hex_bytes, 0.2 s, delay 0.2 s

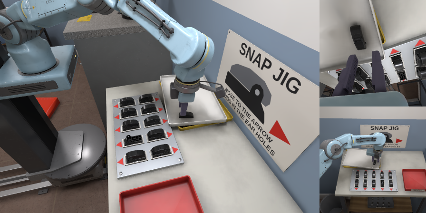R 64 374 388, -3 100 -1, 3 -1 -100, 27. Camera 442, -1 68 74, 100 2 0

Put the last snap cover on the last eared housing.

80C7FA7FC800800800A0C
